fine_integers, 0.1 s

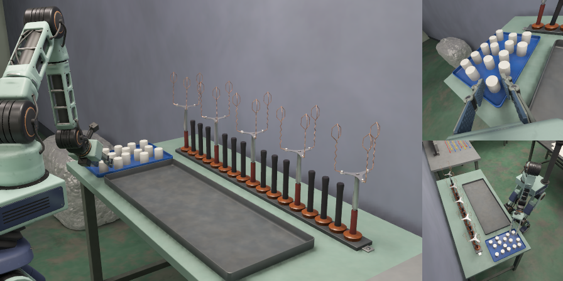R 487 300 43, 68 42 -60, 52 -85 0, 44. Base. Camera -505 -1156 696, 70 64 -32, 67 -74 -2
48676,29990,4260,-25113,-7095,-12609,4430,0,0,0

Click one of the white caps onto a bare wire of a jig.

48673,29978,4264,-25116,-7100,-12603,428,1,6,0
